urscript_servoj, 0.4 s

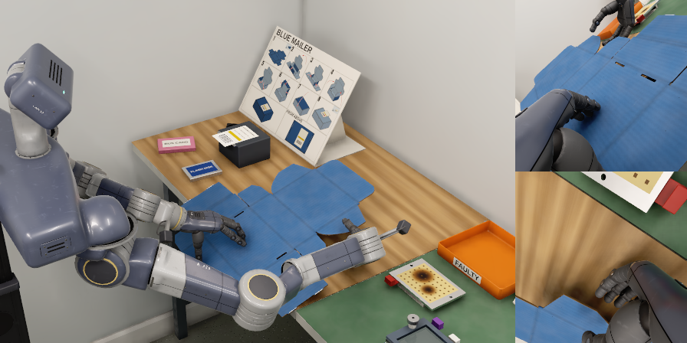R joints 36 75 -78 40 119 -62 86, 705 -179 70, 27 96 -6, 27 -14 -95, 46, tips 15 17 124, 21 77 126, 4 79 126, -12 79 122, -28 81 109. L joints 39 47 -101 118 -3 -72 63, 445 0 4, 33 -12 -94, -88 32 -35, 96, tips 15 13 123, 21 -106 124, 4 -106 125, -13 -107 122, -28 -104 102. Torso joints 518. Base. Camera -308 -1372 1221, 45 72 -53, 85 -53 0
servoj([0.6236, 1.3017, -1.3628, 0.7005, 2.0815, -1.0806, 1.4971]) # right
rq_move(132) # right
set_thumb([0.015, 0.017, 0.124]) # right
set_index([0.021, 0.077, 0.126]) # right
set_middle([0.004, 0.079, 0.126]) # right
set_ring([-0.012, 0.079, 0.122]) # right
set_little([-0.028, 0.081, 0.109]) # right
servoj([0.6733, 0.8149, -1.7603, 2.0653, -0.0522, -1.2587, 1.0911]) # left
rq_move(0) # left
set_thumb([0.015, 0.013, 0.123]) # left
set_index([0.021, -0.106, 0.124]) # left
set_middle([0.004, -0.106, 0.125]) # left
set_ring([-0.013, -0.107, 0.122]) # left
set_little([-0.028, -0.104, 0.102]) # left
set_torso([0.518])
set_base([0.000, 0.000, 0.0000])

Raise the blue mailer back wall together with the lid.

servoj([0.5864, 1.3057, -1.4094, 0.7845, 2.0692, -0.9876, 1.5976]) # right
set_thumb([0.015, 0.016, 0.124]) # right
set_index([0.021, 0.077, 0.125]) # right
set_middle([0.004, 0.078, 0.125]) # right
set_little([-0.028, 0.080, 0.109]) # right
servoj([0.6704, 0.8156, -1.7574, 2.0650, -0.0497, -1.2615, 1.0903]) # left
set_thumb([0.015, 0.012, 0.123]) # left
set_middle([0.004, -0.106, 0.126]) # left
set_base([0.000, 0.000, -0.0002])
